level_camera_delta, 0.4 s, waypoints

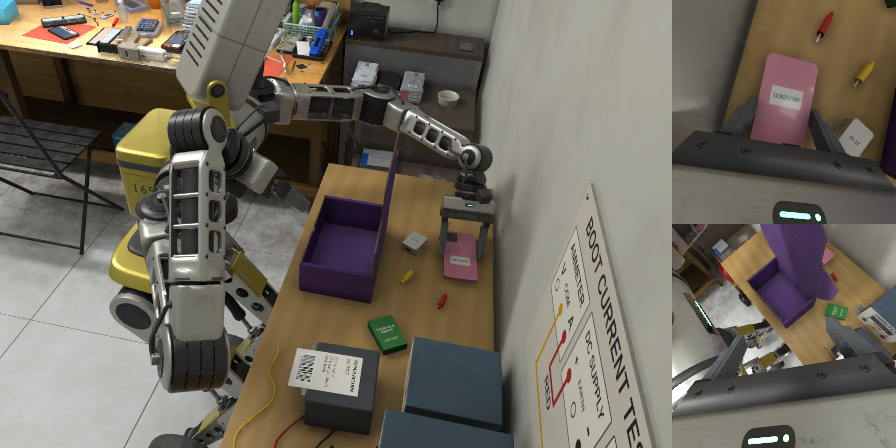R -72 560 744, 42 77 47, 76 -1 -65, 110. L 321 857 933, -8 84 -54, -99 0 14, 71. Base. Camera 878, 3 65 76, 100 -5 0

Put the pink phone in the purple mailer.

R500500500 L487466550500501500483 B500500500
